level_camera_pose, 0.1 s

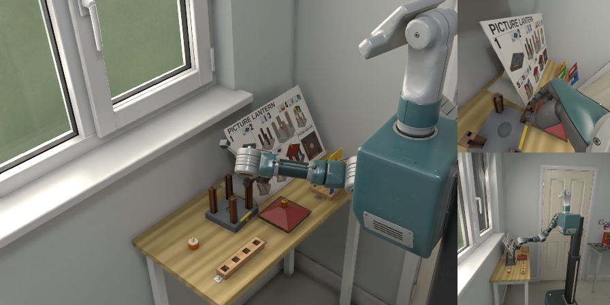R 21 1059 1357, -26 94 23, 65 0 76, 6, tips 16 32 124, 16 61 125, 6 45 62, -10 42 56, -22 42 51. Base. Camera 1192, -3 57 82, 100 5 0
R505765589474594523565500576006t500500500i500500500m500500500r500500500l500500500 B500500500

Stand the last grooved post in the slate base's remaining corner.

R505763589473593524565500576000t501510497i501490497
